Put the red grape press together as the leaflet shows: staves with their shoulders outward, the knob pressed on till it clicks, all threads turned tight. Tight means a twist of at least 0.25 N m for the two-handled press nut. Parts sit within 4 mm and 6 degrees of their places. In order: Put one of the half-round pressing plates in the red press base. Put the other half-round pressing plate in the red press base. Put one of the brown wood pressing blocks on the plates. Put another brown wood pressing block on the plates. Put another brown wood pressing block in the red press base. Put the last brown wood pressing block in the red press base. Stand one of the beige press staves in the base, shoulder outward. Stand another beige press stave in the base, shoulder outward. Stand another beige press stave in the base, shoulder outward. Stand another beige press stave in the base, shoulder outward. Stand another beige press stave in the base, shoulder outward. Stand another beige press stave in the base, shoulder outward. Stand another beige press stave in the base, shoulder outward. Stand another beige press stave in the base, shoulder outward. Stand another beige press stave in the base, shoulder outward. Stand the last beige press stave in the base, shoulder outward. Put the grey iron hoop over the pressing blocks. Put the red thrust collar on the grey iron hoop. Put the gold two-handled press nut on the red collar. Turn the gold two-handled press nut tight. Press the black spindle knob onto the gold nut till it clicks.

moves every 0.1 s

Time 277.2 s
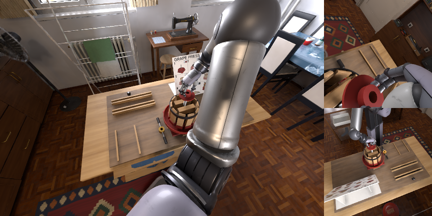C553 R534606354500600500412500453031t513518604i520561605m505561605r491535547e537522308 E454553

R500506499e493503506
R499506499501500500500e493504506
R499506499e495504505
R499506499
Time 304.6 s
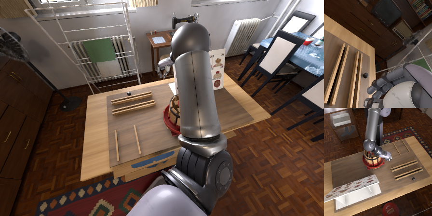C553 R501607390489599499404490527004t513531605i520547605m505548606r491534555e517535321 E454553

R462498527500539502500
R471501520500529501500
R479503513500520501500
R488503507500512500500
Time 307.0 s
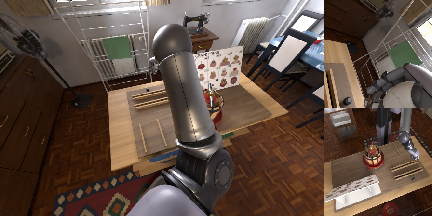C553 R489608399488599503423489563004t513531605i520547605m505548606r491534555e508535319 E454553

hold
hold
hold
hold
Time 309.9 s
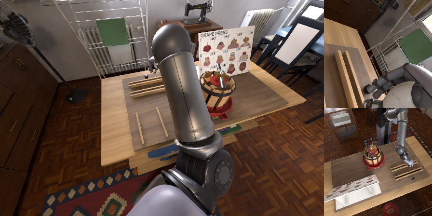C553 R489608400488599503426489566015t513526605i520553606m506553606r491534555e507535319 E454553

R486512522494531504500
R483516527494538506500
R482520530494542508500
R481521530495544509500
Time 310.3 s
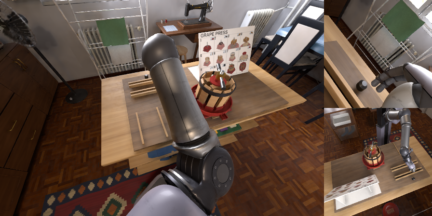C553 R484612408483599501456491590038t512514605i520564605m506565606r491534555e500541320 E454553

R481522530496544510500
R481523529498544510500
R482524527501542510500
R483523523503538509500
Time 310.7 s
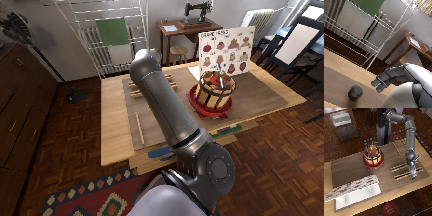C553 R478620418475596507504493600038t512514605i520564605m506565606r491534555e489555321 E454553

R485521518504532508500
R488517513503524506500
R491513508503517504500
R495508504
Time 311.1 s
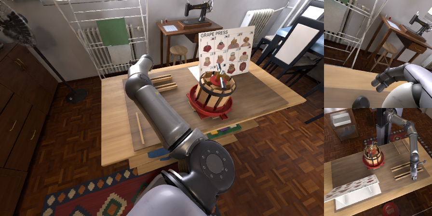C553 R474626423472594518534492594038t512514605i520564605m506565606r491534555e484569320 E454553

R498504501501505501500
hold
hold
hold
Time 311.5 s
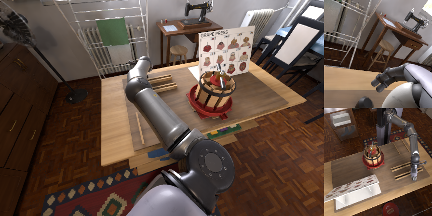C553 R474627424472594520538491592038t512514605i520564605m506565606r491534555e483571320 E454553

hold
R500507499
R501515499501499501500
R501520500
R501518500
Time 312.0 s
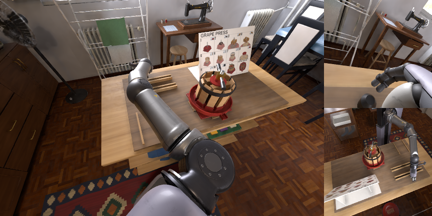C553 R474631424471593521538491592038t512514605i520564605m506565606r491534555e484573321 E454553

R500512499500500500500
hold
hold
hold
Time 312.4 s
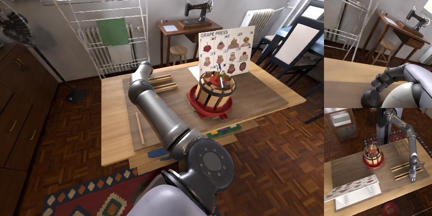C553 R474634424471594521538491592038t512514605i520564605m506565606r491534555e485575321 E454553

hold
hold
hold
R501498499
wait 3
Rt500505500i500496500m500495500
Rt500506500i500495500m500494500
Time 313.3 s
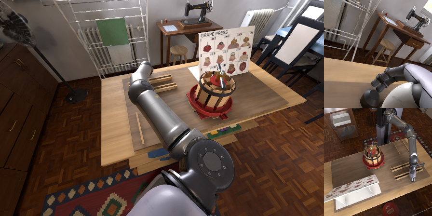C553 R474634424471594521538491592037t513515605i520564605m506564606r491534555e485575321 E454553

Rt500506500i500495500m500494500
Rt500505500i500495500m500494500
Rt500505500i500495500m500494500
Rt500505500i500495500m500494500
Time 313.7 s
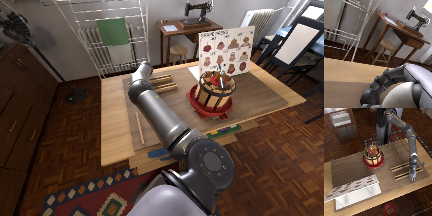C553 R474634424471594521538491592024t513520605i520557605m506557606r491534555e485575321 E454553

Rt500502499i500499500m500498499
Rt501515495i499494498m499493496r500500499
Rt503528489i498488496m499487494r500500497
Rt504536484i498483494m499482492
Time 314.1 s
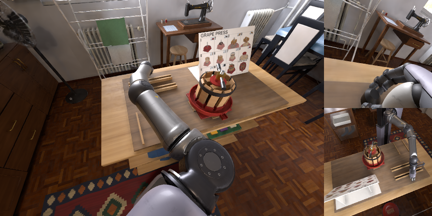C553 R474634424471594520538491592020t513523604i520556605m505556605r491534553e485575321 E454553

R500497499i498483494
R500491499r500500498
R502483498500501500500r500500498e496493497
R508474494500505500500r500500498
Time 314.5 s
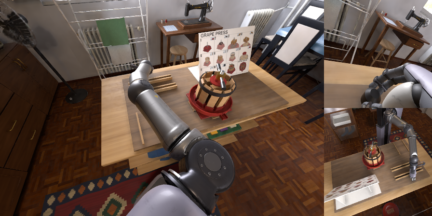C553 R474632424471594521538492592019t513524604i521556605m505555605r491534551e484574321 E454553

R516467489500510500500
R529461481500519500500r500501498
R541458473500526500500
R550457467500532500500
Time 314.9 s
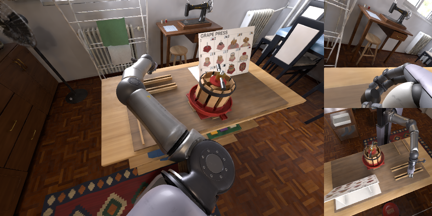C553 R484621419476593526556492582019t513524604i521556605m505555605r491535549e478567315 E454553

R555457463500535500500i497482493r500501498e476489472
R558459461500536499500e479496474
R559461461500537499500
R560462460500538499500
